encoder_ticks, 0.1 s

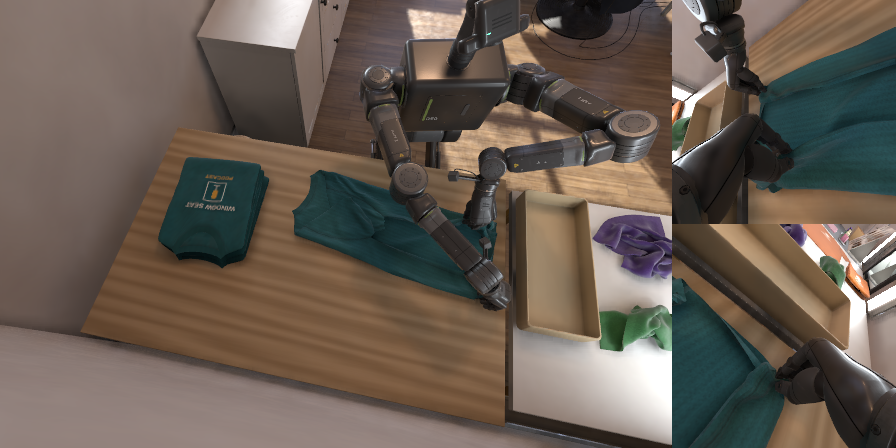R joints 91 -9 -87 28 105 -65 -47, 620 91 20, -2 -14 -99, 19 97 -14, 0, tips 14 40 124, 22 51 126, 3 49 127, -13 47 121, -27 49 109. L joints 119 27 -114 128 69 -74 109, 395 64 66, -16 -1 -99, -99 -6 16, 0, tips 15 -38 125, 21 -51 126, 6 -50 125, -13 -47 121, -28 -49 109. Torso joints 210. Base. Camera 842 -348 1070, -40 0 -92, 2 100 -1
3084,1949,1053,2371,3241,1307,1511,0,14,40,124,22,51,126,3,49,127,-13,47,121,-27,49,109,3406,2354,748,3507,2832,1205,3285,0,15,-38,125,21,-51,126,6,-50,125,-13,-47,121,-28,-49,109,210,0,0,2048

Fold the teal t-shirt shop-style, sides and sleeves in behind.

3084,1951,1052,2374,3241,1307,1513,0,20,77,105,19,30,116,5,36,120,-13,47,122,-27,49,109,3398,2345,739,3507,2824,1208,3296,0,20,-75,105,19,-28,115,5,-40,120,-13,-47,121,-28,-50,109,210,0,0,2048
